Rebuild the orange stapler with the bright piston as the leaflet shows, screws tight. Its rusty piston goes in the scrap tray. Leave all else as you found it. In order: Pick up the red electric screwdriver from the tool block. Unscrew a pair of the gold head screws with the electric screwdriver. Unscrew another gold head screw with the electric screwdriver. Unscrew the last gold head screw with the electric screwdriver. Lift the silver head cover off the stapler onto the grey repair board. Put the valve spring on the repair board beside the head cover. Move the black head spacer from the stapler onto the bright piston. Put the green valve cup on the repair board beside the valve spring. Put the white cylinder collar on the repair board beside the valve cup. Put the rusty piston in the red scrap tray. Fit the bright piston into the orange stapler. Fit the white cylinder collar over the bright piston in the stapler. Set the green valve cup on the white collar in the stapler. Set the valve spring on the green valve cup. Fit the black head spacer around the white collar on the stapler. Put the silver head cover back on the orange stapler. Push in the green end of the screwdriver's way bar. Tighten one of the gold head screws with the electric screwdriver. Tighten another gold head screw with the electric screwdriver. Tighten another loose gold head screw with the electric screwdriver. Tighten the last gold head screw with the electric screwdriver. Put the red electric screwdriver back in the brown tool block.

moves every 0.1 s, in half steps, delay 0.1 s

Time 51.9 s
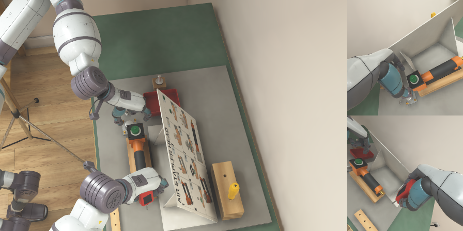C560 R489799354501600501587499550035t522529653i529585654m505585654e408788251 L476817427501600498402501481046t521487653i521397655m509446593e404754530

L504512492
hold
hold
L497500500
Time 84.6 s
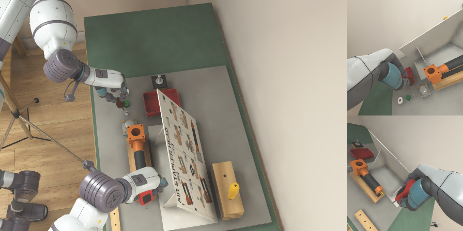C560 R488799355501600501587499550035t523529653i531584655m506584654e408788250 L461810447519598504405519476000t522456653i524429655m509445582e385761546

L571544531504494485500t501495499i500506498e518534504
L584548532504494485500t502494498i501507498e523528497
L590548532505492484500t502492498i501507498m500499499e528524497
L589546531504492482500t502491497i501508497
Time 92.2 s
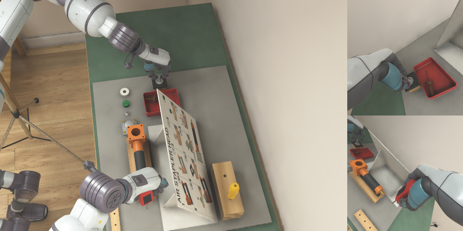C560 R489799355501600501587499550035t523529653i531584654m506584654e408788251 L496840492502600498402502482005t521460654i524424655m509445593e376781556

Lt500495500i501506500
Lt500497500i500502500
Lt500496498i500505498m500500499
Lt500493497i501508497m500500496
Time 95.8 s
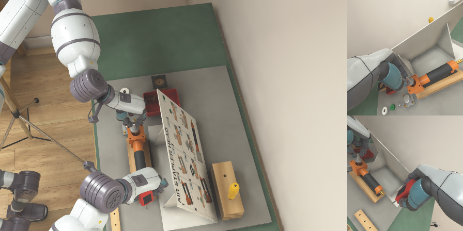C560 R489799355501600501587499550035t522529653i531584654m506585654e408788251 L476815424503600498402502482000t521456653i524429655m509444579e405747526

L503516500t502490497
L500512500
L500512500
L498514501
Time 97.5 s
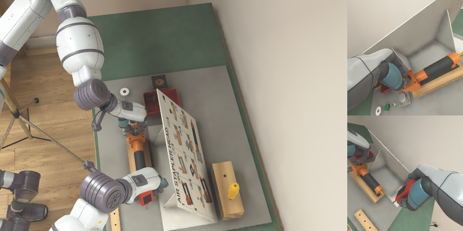C560 R489799355501600501587499550035t522528653i531584654m506584654e408788250 L477827424502600498402502482000t522456653i524428655m509444579e408751525

hold
L500504500t500501500i500499500
Lt500502500i500498500
Lt500504500i499496500
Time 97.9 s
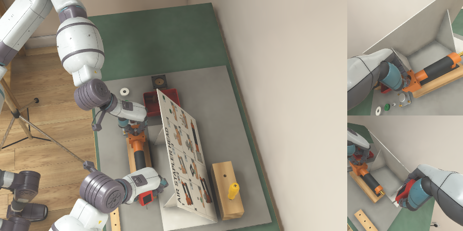C560 R489799355501600501587499550035t522528653i531584654m506584654e408788251 L477827424502600498402502482000t522457653i524428655m509444579e408751525

L500500500t500509500i499491500m500501503
L500480500t500514501i498486500m500503505
L498460501t500516501i498483500m500501509
L495456514m500499506
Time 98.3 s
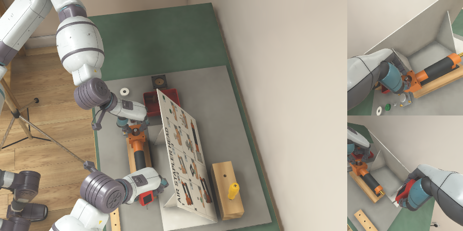C560 R489799355501600501587499550035t522528653i531584654m506584654e408788251 L477823424502600498402502482019t522470653i522414654m509447584e407749525

L490468533t500508500i499493500m500499508
L485486559t500503500e456524551
L480502583500500503500e444544568
L479522594m500500502e435556577
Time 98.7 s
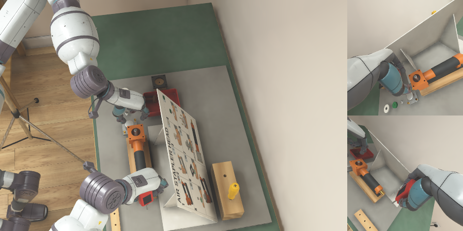C560 R489799354501600501587499550035t522528653i531584654m506584654e408788250 L474819433502600498402502482030t522477653i522407654m509446592e401751531

L477538595e433564574
L474552592e432574569
L476556591
L478558590
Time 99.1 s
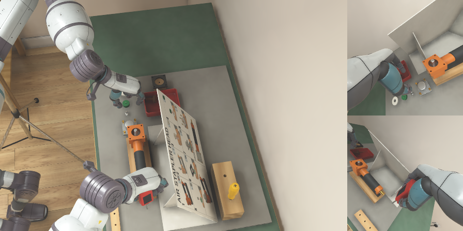C560 R489799355501600501587499550035t522528653i531584654m506584654e408788250 L469828453501600498402501482030t522477653i522407654m509446593e386765547

L478556590
L476558588
L476558588
L479554581
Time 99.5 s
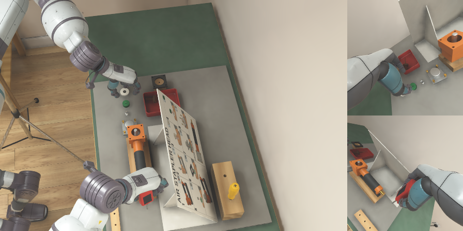C560 R489799355501600501587499550035t522528653i531584654m506584654e408788250 L464841472501600498402501482030t522477653i522407654m509446593e369782559

L482548569
L488542544
L494536522
L498522507
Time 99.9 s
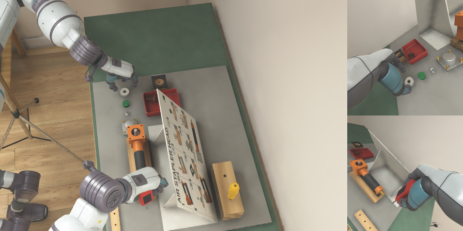C560 R489799355501600501587499550035t522528653i531584654m506584654e408788250 L460852485501600498402501482030t522477653i522407654m509446593e354798564

hold
hold
hold
hold
L499512498502500499500
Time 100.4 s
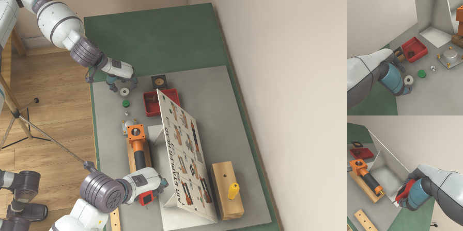C560 R489799355501600501587499550035t522528653i531584654m506584654e408788251 L460853485501600498402501482030t522477653i522407654m509446593e353798564

L498522497
L498524497
L499520498
hold
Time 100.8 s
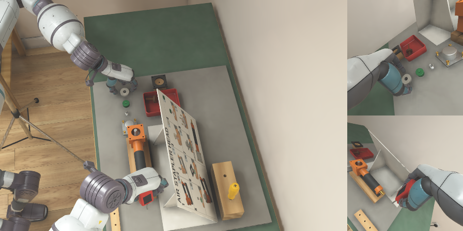C560 R489799355501600501587499550035t522528653i531584654m506584654e408788251 L460857484501600499402501482030t522477653i522407654m509446593e354798564

hold
L498500501
hold
hold
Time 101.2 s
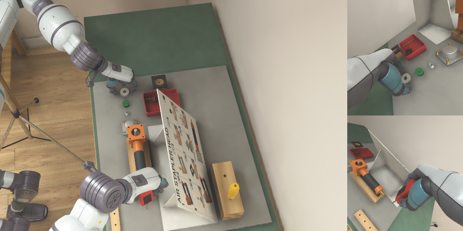C560 R489799355501600501587499550035t522528653i531584654m506584654e408788251 L460858484502600499402501482030t522477653i522407654m509446593e354798564

Rt505538487i498477493
Lt500496500i501503500
Lt500494500i501504500
Li500504500
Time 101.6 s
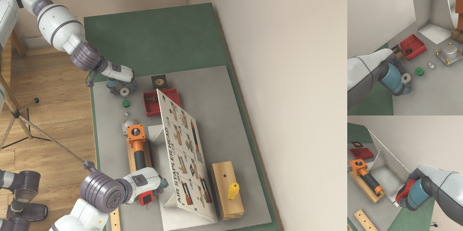C560 R489799355501600501587499550035t524529653i528585654m506584654e408788251 L460858484502600499402501482027t522475653i522408655m509446593e354799564

Lt500495500i500504500
Lt499496500i500504500
Rt502537488 Lt499496500i500504500
Lt500496500i501504500
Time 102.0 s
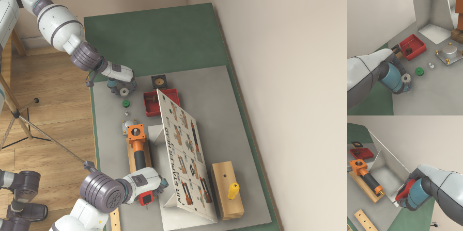C560 R489799355501600501587499550035t524529653i528585655m506584654e408788251 L460858485502600499402501482018t521468653i522414655m509446593e354799564

Lt500499500i500500501
Lt500496499i500503499m500500499
Lt501493498i501507498m500501496
Lt501491498i501509498
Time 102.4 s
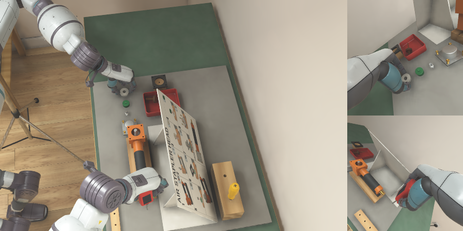C560 R489799355501600501587499550035t524529653i528585655m506584654e408788251 L460858484502600499402501482016t521467653i523415654m509446592e354799564

Lm500500496
Rt501537488i501476493 Lt501491498i501508498m500500496
Li501509498m500500496
Lm500500496
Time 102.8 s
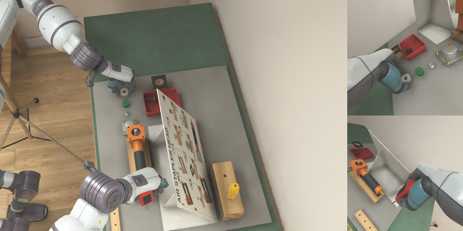C560 R489799355501600501587499550035t523529653i529585655m506584654e408788251 L460858484502600499402501482015t521466653i523415654m509446586e354799564

Lm500500496
hold
L500490500m500500496
L500474497
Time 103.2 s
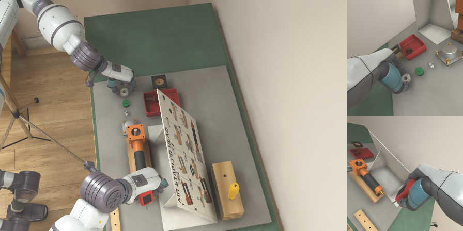C560 R489799355501600501587499550035t523529653i529584655m506584654e408788251 L460857484501600499402501482015t521466653i523416654m509446582e354798564

L503458488
L508446471m500498498
L512436453e550450487
L516426438
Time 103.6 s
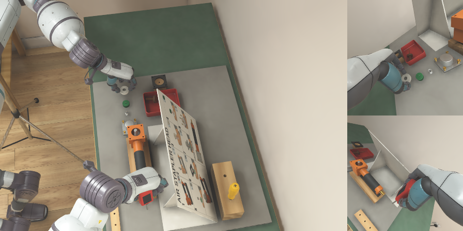C560 R489799355501600501587499550035t523529653i529584655m506584654e408788251 L462846479502600499402502482016t521466653i523416654m509444578e360792563

L518422428
L520418427
L519420425
Rt501538487 L519426423
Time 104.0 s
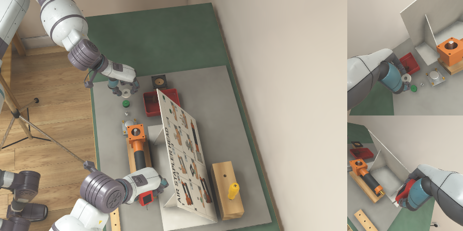C560 R489799355501600501587499550035t523529653i529584655m506584654e408788251 L466829464502600499402501482016t521466653i523416654m509444578e375774555

L522438413
L525454403
L528470398e580430427
L529486395e581442421
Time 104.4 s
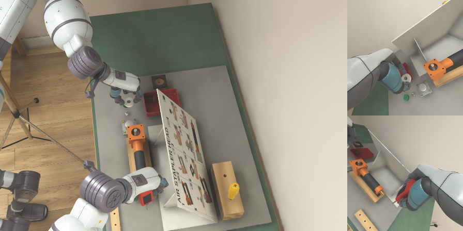C560 R489799355501600501587499550035t522529653i529584655m506584654e408788251 L471818444501600499402501482016t521466653i523416654m509444578e391756541

L526496402e575452423
L522500416e561462431
L513508438499502498500e544478449
L506522465e529498473
